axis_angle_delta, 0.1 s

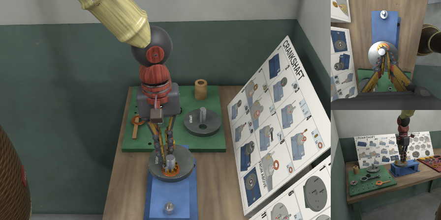R 570 -156 128, 3 -11 -99, -96 27 -5, 5. Camera 418 -713 743, 21 74 -64, 95 -31 -4

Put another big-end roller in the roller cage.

position: 0.0 0.0 0.0; gripper: 0.0
